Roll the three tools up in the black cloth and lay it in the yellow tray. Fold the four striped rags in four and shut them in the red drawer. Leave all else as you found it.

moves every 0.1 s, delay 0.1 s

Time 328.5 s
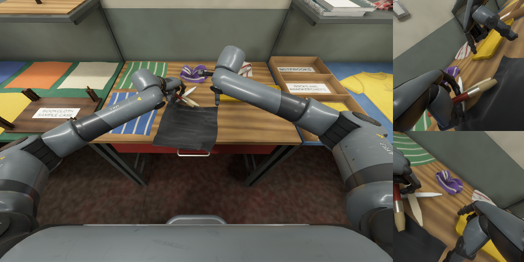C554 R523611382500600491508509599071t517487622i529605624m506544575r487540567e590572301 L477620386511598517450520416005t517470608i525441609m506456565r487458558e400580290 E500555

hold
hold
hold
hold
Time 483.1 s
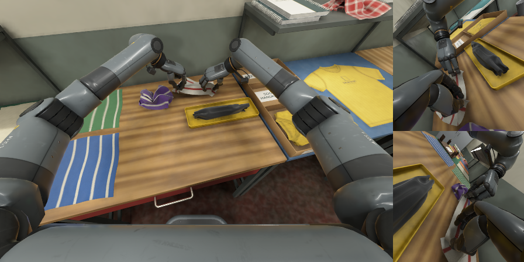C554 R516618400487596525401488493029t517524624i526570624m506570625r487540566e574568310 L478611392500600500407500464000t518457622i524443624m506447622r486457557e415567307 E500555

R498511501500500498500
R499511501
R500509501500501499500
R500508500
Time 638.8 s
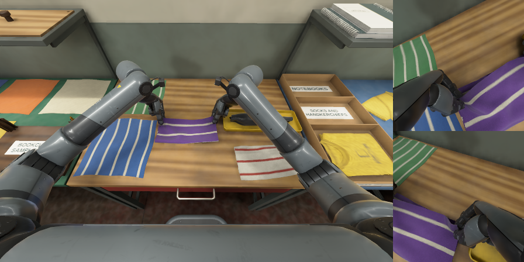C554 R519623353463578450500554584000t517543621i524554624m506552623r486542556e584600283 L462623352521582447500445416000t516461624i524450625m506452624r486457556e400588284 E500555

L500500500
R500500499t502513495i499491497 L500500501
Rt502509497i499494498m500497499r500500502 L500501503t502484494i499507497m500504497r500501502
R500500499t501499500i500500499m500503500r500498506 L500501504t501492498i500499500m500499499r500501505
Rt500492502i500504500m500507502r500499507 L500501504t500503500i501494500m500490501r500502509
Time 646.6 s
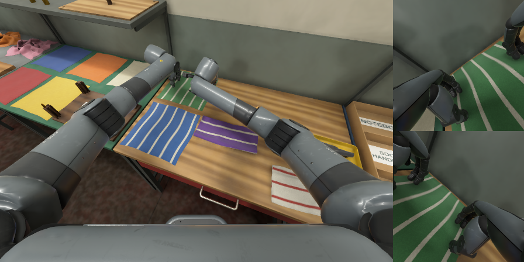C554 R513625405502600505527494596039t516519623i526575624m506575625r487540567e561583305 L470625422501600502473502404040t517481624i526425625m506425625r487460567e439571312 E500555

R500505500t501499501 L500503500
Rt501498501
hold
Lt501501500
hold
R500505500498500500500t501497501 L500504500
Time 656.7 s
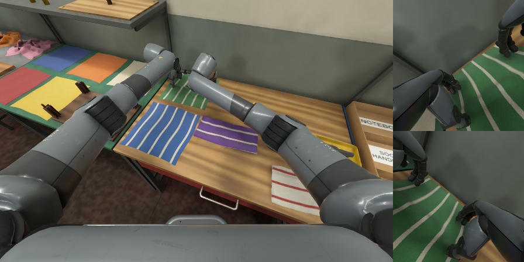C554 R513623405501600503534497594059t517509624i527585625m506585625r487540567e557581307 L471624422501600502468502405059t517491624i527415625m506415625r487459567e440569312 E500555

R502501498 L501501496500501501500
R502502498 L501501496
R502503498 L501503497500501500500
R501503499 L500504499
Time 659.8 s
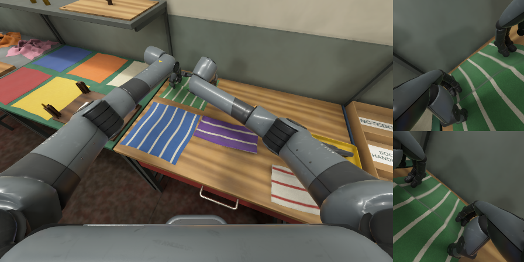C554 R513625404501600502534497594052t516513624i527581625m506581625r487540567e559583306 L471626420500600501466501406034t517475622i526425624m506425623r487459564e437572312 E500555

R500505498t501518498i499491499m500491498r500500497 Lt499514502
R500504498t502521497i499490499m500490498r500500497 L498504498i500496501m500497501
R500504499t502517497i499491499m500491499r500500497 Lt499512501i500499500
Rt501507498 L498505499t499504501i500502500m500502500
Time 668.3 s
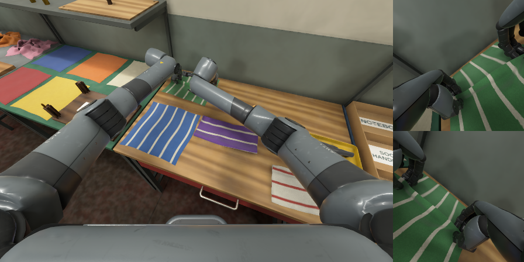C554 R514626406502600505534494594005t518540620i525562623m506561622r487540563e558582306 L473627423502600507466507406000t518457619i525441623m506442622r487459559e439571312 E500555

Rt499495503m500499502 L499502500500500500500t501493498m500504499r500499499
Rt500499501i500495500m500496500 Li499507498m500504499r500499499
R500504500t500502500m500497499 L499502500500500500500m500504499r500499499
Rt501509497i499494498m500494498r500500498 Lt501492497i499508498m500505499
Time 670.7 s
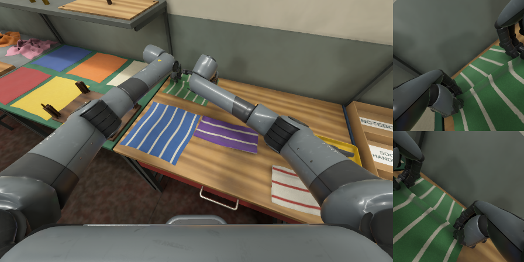C554 R515622405503600506536494593000t517543622i524557624m506554623r486542556e560582306 L473623422502600506464507407000t518457621i525441625m506445623r486457557e436571311 E500555

R504484493499500501500 L502484494498500500500
R505483491498500501500 L503483491498500500500
R506482490 L506481489499500501500
R507481488498499500500 L506482487498499501500
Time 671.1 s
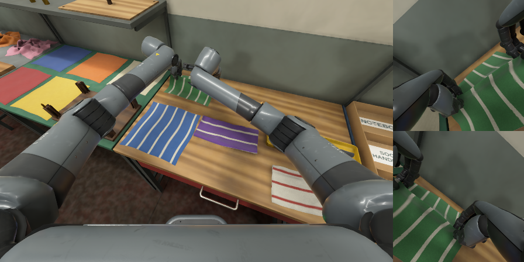C554 R516615402501600504537496593000t517543622i524557624m506554623r486542556e563581306 L474615418502600503463504407000t518457621i525441625m506445624r486457557e432571311 E500555

R508481486498499501500 L507481485
R509481485497499501500 L507481484498499501500
R509480485 L508480483497499501500
R509479484497499501500 L508479482497500501500
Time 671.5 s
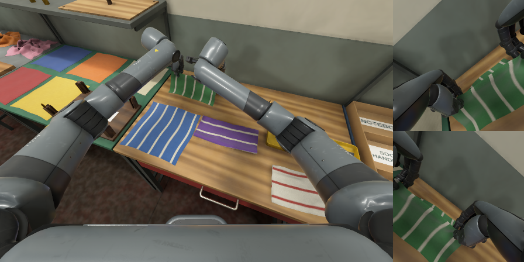C554 R519606396500600501536499593000t517543622i524557624m506554623r486542556e568581305 L477607412500600501465501406000t518457621i525441625m506445624r486457557e427571310 E500555

R510478482497499501500 L509478481497500501500
R511478480497499500500 L510478479497499501500e492493500
R512479479497500501500 L510479478497499501500
R512482476496500501500e515499495 L511482475496499501500
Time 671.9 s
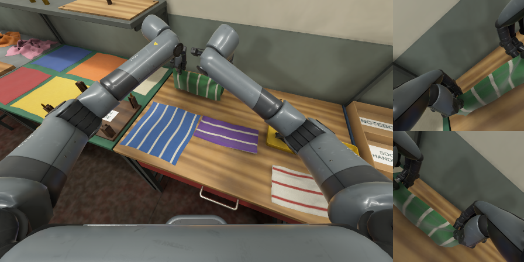C554 R524597388499600498534502594000t517543622i524557624m506554623r486542556e574581303 L481598404499600498466497406000t518457621i525441625m506445624r486457557e424569309 E500555

R512487474495499501500 L512486473496499501500
R513490473495499501500 L512491471495500502500
R513494471495500501500 L512494470495500502500
R512496470495500501500e514506490 L512496470495500502500
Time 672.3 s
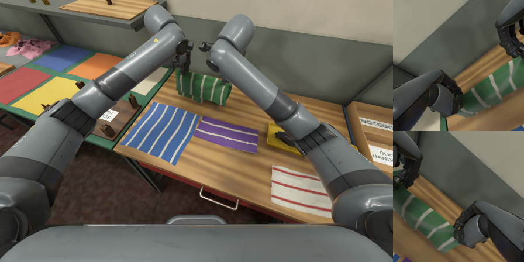C554 R529591377497600492533509594000t517543622i524557624m506554623r486542556e580583300 L486592392497600492467492406000t518457621i525441625m506445624r486457557e421569309 E500555

R511497470495500502500e521498490 L511497470494500502500
R511497471495500502500e526490491 L510498471494501502500
R510498472494500501500e526487491 L510499472495501501500
R508499477495500501500e520490492 L508500478496500501500
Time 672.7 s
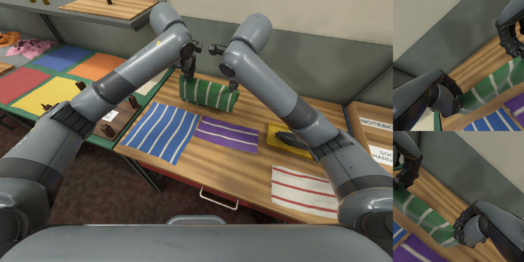C554 R533589363494599486533515593000t517543622i524557624m506554623r486542556e589582296 L491590378494599485467484407000t518457621i525441625m506445624r486457557e421570308 E500555

R505500485497500501500e513493494 L505500485496500501500
R503500493e507496497 L502501492
R501500498
R500500500499500500500
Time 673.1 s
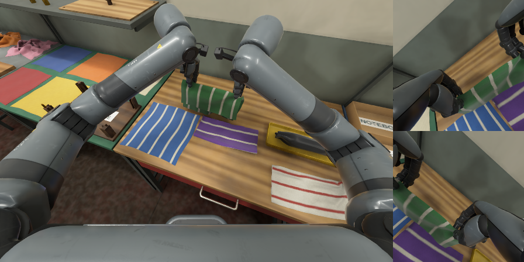C554 R536589356493598481533520592000t517543622i524557624m506554623r486542556e595579293 L493590371493598481467480408000t518457621i525441625m506445624r486457557e421571308 E500555

hold
hold
hold
hold
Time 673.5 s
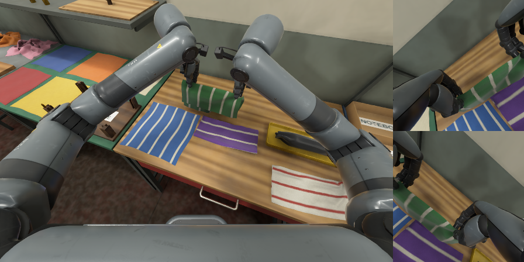C554 R536589356493598480533521592000t517543622i524557624m506554623r486542556e595579293 L493590371493598480467479408000t518457621i525441625m506445624r486457557e421571308 E500555

hold
hold
hold
hold
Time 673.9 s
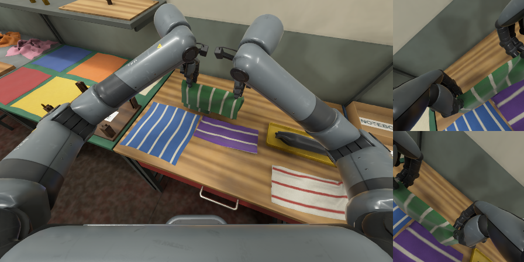C554 R536589356493598480533521592000t517543622i524557624m506554623r486542556e595579293 L493590371493598480467479408000t518457621i525441625m506445624r486457557e421571308 E500555

hold
hold
hold
R498497499501499500500e502496501 L496497497502498500500
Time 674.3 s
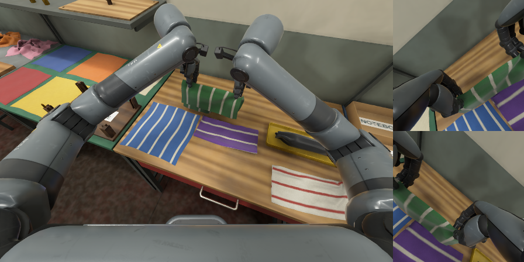C554 R536589356493598480533521592000t517543622i524557624m506554623r486542556e595579293 L493590371493598480467479408000t518457621i525441625m506445624r486457557e421571308 E500555

R495495499503497499500e504492502 L493495494503496499500
R493494499504495499500e505490502 L491494492503495499500
R492493499504495499500e507489501 L490493491504495499500
R493493499504495499500e505489502 L491493492504495499500
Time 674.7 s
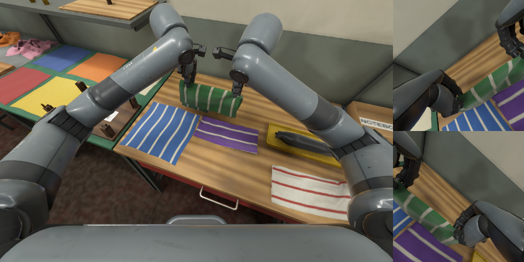C554 R534587356495599484529517594000t517543622i524557624m506554623r486542556e597576294 L491588369495598484471483406000t518457621i525441625m506445624r486457557e418572306 E500555

R495495499503496499500e504491501 L492495493503496499500
R497497499502497499500e503495500 L495497496
R499499500501499500500
L500500500500500500500
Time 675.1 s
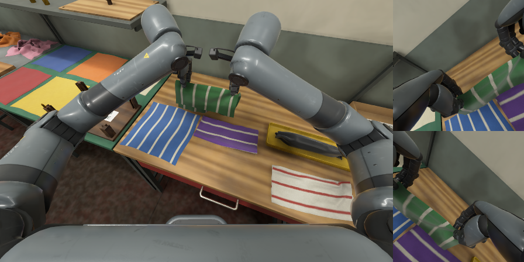C554 R532585356498599488523512596000t517543622i524557624m506554623r486542556e598573294 L488586367497599488476488404000t518457621i525441625m506445624r486457557e414574304 E500555

hold
hold
B498500499
B491500496
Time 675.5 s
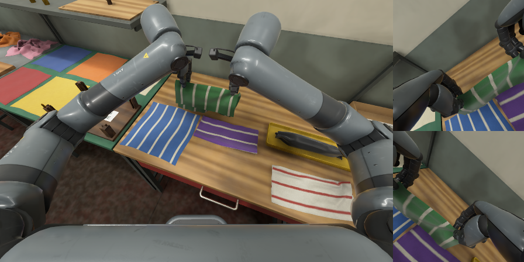C554 R532585356497599488524512596000t517543622i524557624m506554623r486542556e598573294 L488586366497599488476488404000t518457621i525441625m506445624r486457557e414574304 E500555

B478500490
B464501483
B453501477
L501496495 B445501475
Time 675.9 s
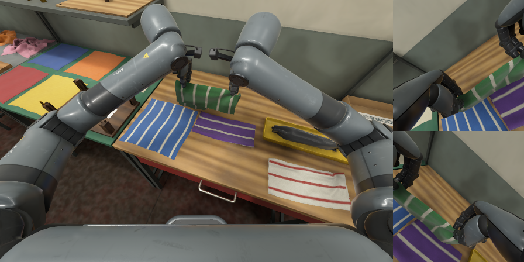C555 R532586355497599487524513596000t517543622i524557624m506554623r486542556e598573293 L488587366497599487476487404000t518457621i525441625m506445624r486457557e414574302 E500555

R501499498 B440502474
B440502472
L500500500 B442502474
B447501479
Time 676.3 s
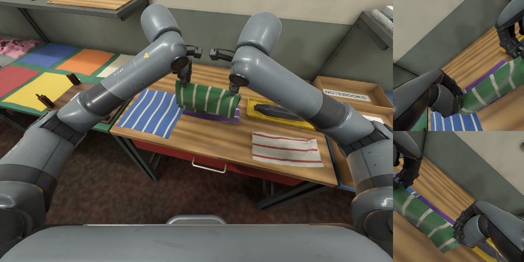C554 R532585356497599488524512596000t517543622i524557624m506554623r486542556e598573294 L488586366497599488476488404000t518457621i525441625m506445624r486457557e414574304 E500555

B456501482
R498500501 L498501502 B468501487
R499501503 B481500492
hold
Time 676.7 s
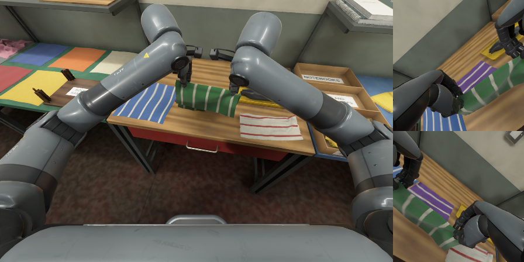C554 R532585356497599489524512596000t517543622i524557624m506554623r486542556e598573295 L488585367497599489476488404000t518457621i525441625m506445624r486457557e414574305 E500555

Lt501487495
hold
hold
hold
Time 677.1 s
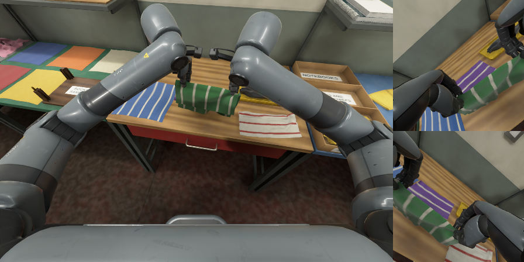C555 R532585356497599488524512596000t517543622i524557624m506554623r486542556e598573294 L488586366497599488476488404000t518457621i525441625m506445624r486457557e414574303 E500555

hold
hold
hold
hold
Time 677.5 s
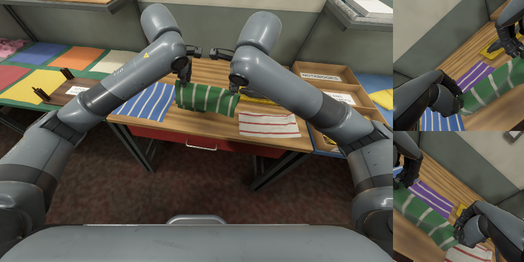C554 R532585356497599488524512596000t517543622i524557624m506554623r486542556e598573294 L488586367497599488476488404000t518457622i525441625m506445624r486457557e414574304 E500555

hold
hold
hold
hold
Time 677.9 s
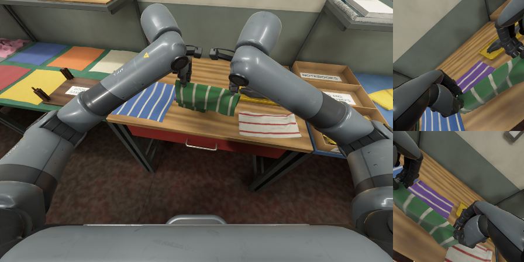C554 R532585356497599488524512596000t517543622i524557624m506554623r486542556e598573294 L488586367497599488476488404000t518457622i525441625m506445624r486457557e414574304 E500555

hold
hold
hold
hold
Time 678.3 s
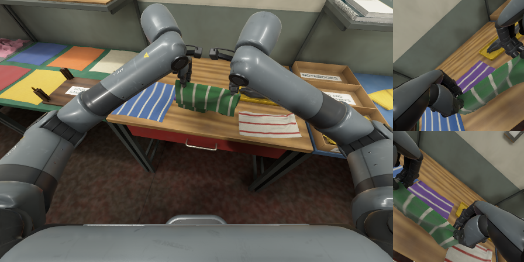C554 R532585356497599488524512596000t517543622i524557624m506554623r486542556e598573294 L488586367497599488476488404000t518457622i525441625m506445624r486457557e414574304 E500555

hold
R499500500
hold
hold
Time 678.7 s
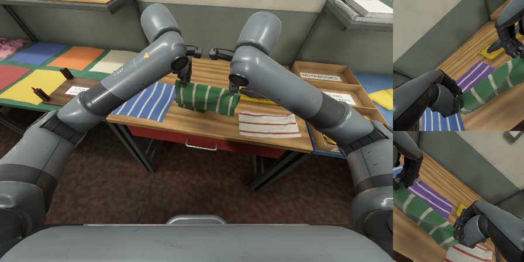C554 R532585356497599488524512596000t517543622i524557624m506554623r486542556e598573294 L488586367497599488476488404000t518457622i525441625m506445624r486457557e414574304 E500555

R501499500
hold
hold
R500500499 L500500499
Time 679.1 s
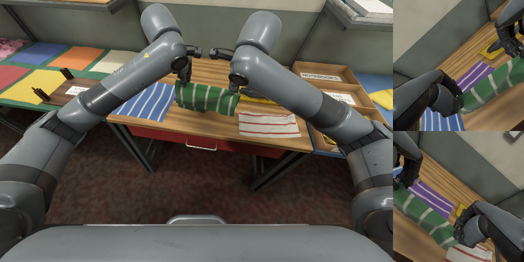C554 R532585356497599488524512596000t517543622i524557624m506554623r486542556e598573294 L488586367497599488476488404000t518457622i525441625m506445624r486457557e414574304 E500555

R498501495500499500500e502498499 L498500495500499500500
R496501491501498500500e506496497 L495501489501498500500
R493502485501497500500e508491497 L491502481501498500500
R491504480501497500500e510488496 L489504476501497500500
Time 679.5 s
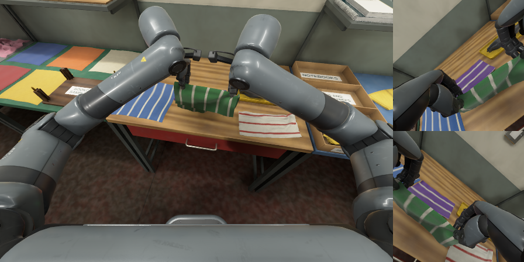C554 R530586353497599489522511597000t517543622i524557624m506554623r486542556e599572294 L486586363497599489478489403000t518457622i525441625m506445624r486457557e413575302 E500555

R490506477501497500500e509489496 L488505473501496500500
R490507476500497500500e506495496 L489507472500497500500
R491508475 L490509473
R492510475 L491510474499499500500
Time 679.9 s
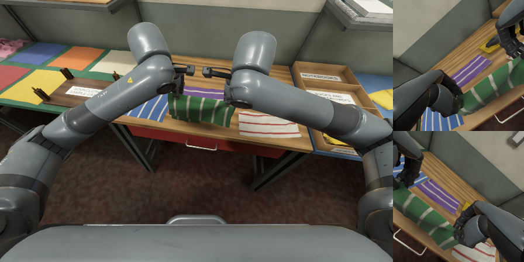C554 R526589343498599490518510598000t517543622i524557624m506554623r486542556e603568292 L481589351498599490482490402000t518457622i525441625m506445624r486457557e406579296 E500555

R493512476499500500500 L492511475
R494513478498500500500 L493512477498500500500
R495514482497500501500 L494515482497500501500
R497516487497500501500 L496517488496500501500
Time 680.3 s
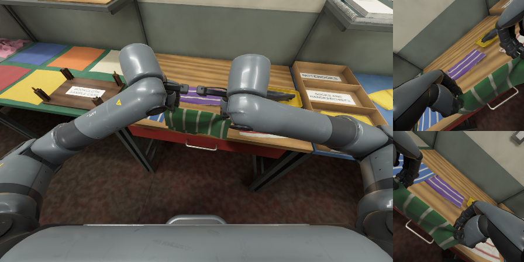C554 R523594333498599488517512598000t517543622i524557624m506554623r486542556e603572290 L478594341498599488483488402000t518457622i525441625m506445624r486457557e401583289 E500555

R499517494496500501500 L498518495495500501500
R500518501494500501500 L500518501494500501500
R501517506493500501500 L501517506494500501500
R502515509494499501500 L501515509494500501500
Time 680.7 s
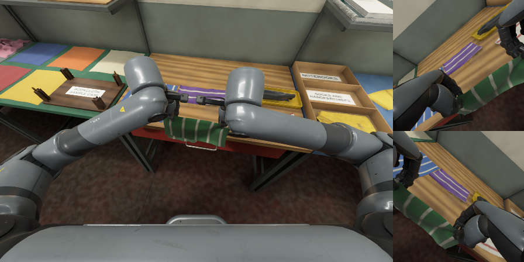C554 R522602331496598481517519597000t517543622i524557624m506554623r486542556e603575288 L478602339497598481483481403000t518457622i525441625m506445624r486457557e400585286 E500555

R502512512495499501500 L502512512495500501500
R503509514496500501500 L503509514496501501500
R503507517497500500500 L503507516497501501500
R503506518497500500500 L503506517497500500500
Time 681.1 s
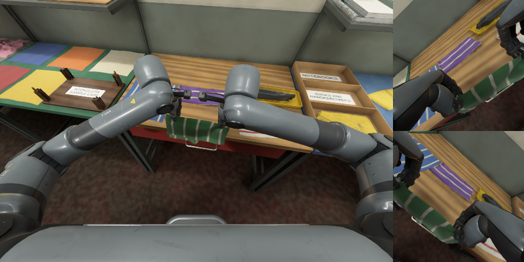C554 R523607336495596474517527595000t517543622i524557624m506554623r486542556e603576288 L478607344495596474483473405000t518457622i525441625m506445624r486457557e403586289 E500555

R503507517497500501500 L502506517497499500500
R503507517497500501500 L502507517497500501500
R504507517497500501500 L503507517497500501500
R504508518496500501500 L503508517497500500500
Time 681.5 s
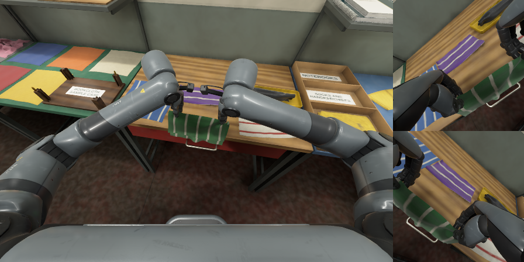C554 R524610343495595469516532593000t517543622i524557624m506554623r486542556e601576290 L480610351494595469484468407000t518457622i525441625m506445624r486457557e407585293 E500555

R503508518496500501500 L503509517497500500500
R503508518496500500500 L503509517496500501500
R504508518497500500500 L503508517496500501500
R503508518497500501500 L503508517497500501500
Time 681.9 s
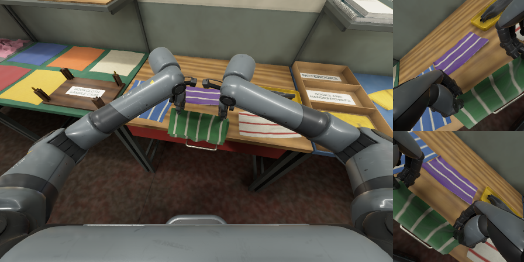C554 R526613351494593463516538591000t517543622i524557624m506554623r486542556e598576292 L481614359493593463484462409000t518457622i525441625m506445624r486457557e412583297 E500555

R503509517497500501500e494497507 L503508517497500500500
R503508517497500501500 L502508517497500500500
R503507517497500501500 L502508516497500501500
R503507517497500501500 L503507516497500501500
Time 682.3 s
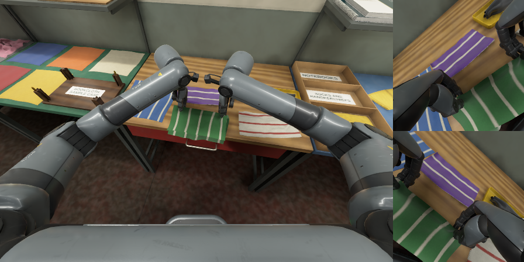C554 R527617358493590458515543589000t517543622i524557624m506554623r486542556e595575295 L482618366493590458484457411000t518457622i525441625m506445623r486457557e418582301 E500555

R503508516497500500500 L503507516497500500500
R503508516497500500500 L503508516497500500500
R503507515497500501500 L502507515498500501500
R502506514498500501500 L502506514498500501500
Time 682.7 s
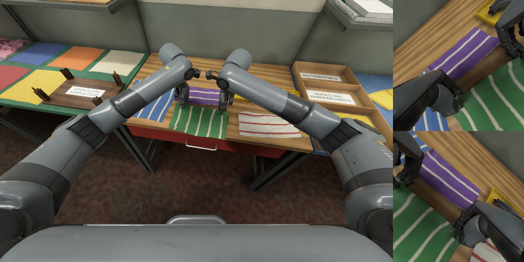C554 R528620365492588453515548587000t517543622i524557624m506554623r486542556e591575299 L484621373492588453485452414000t518457622i525441625m506445624r486457557e425579305 E500555

R502505510498501500500 L502505511498500500500
R502503507 L501503507
R501501504500500500500 L500501503
hold
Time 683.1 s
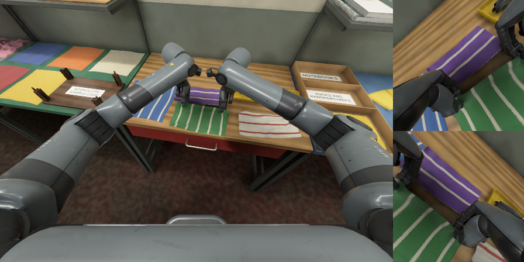C554 R529622369491586450515550585000t517543622i524557624m506554623r486542556e587575301 L484623377492587451485450415000t518457622i525441625m506445624r486457557e430577308 E500555

hold
L500500500
hold
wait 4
R500500501 L500500501499500500500
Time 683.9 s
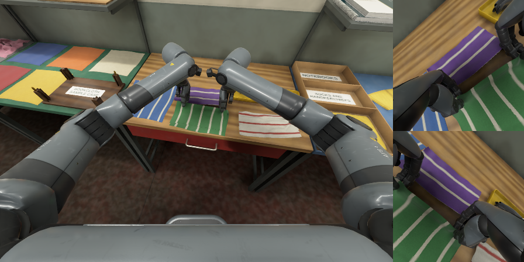C554 R529622369491587451515550585000t517543622i524557624m506554623r486542556e587575301 L484623377492587451485450415000t518457622i525441625m506445624r486457557e430577308 E500555

R500501502499500500500 L500501502
R501501504 L501501504499500501500
R501501505498500501500 L500501505498500501500
Rt501508497i499493498m500496499r500499502 L500501504t501492497i499509497m500504498r500501502
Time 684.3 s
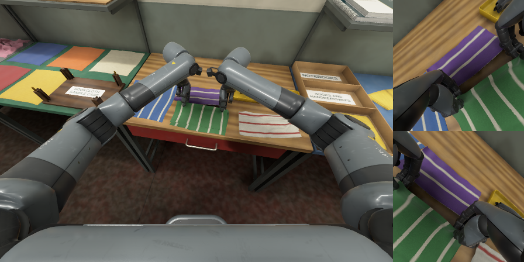C554 R529623371491586450515551585000t517543622i524557624m506554623r486542556e586575302 L485623379491586449485449415000t518457622i525441625m506445624r486457557e432576309 E500555

R500500502499500500500t500498500i500499499m500502500r500499505 Lt500501500i500503499m500499500r500502506
Rt499492502i500503500m500505501r500500507 L500499501500500500500t499508502i500499500m500495501r500501506
R500499501t499491502m500506501r500500507 L500499501499500500500t499509502m500495501r500501506
R501499502t499490502i500505501m500506502r500499505 L501499502t499510502i500496500m500494501r500501505
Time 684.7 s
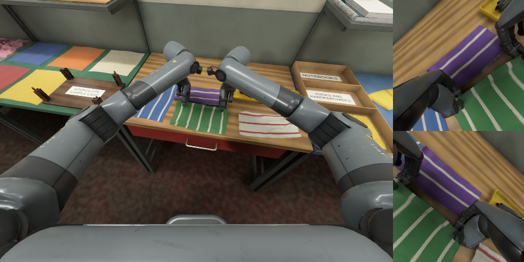C554 R529623372491585448515553584003t517538623i525558624m506557624r487542562e585574302 L484623379491585448485447416004t517462623i525441625m506442624r487459562e434575309 E500555

R501498503499500500500t500495501m500503501r500499503 L501498503t500505500i500498500m500497500
R500496504t500497500i500503500m500503500 L501496504t500503500i500497500m500497500
R500493505500500500500 L501494505
R501491506501500500500t500497500i500503500m500503500 L501491506501500500500t500503500i500497500m500497500
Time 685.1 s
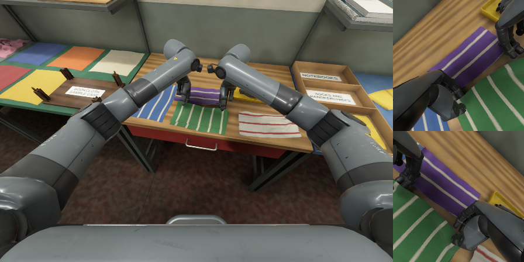C554 R530621373491585447515553583014t517531624i525562625m506562625r487541566e584573303 L485622381491585448485447417015t517469623i525438625m506437625r487460567e435573310 E500555

R500488507503500500500t500498500i500502500 L500488506503500500500
R497485506506500499500t500496500i500503500m500503500 L497485506506500499500t500503500i500497500m500497500
R494483505510500498500t500498500 L494482506509500498500t500502500
R491484504511500498500t500496500i500504500m500504500 L491483504511500498500t500504500i500496500m500497500
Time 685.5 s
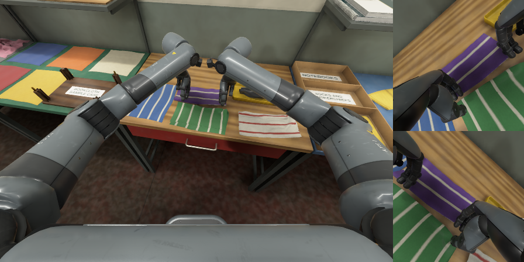C554 R529616376492588453515547587021t516528624i525565625m506566625r487541566e584571304 L484617384492588453485452413021t517472624i525435625m506434625r487460567e435572311 E500555

R488486502511500498500t500498500i500502500m500502500 L487486503512500498500t500503500
R483490502511500498500t500496500i500504500m500504500 L483490502511500498500t500504500i500496500m500496500e471505490
R479493502510500499500t500498500i500502500m500502500 L479493502510500498500i500498500m500498500
R475494503509500499500t500495500i500504500m500504500e492497505 L473494503509500498500t500504500i500496500m500496500
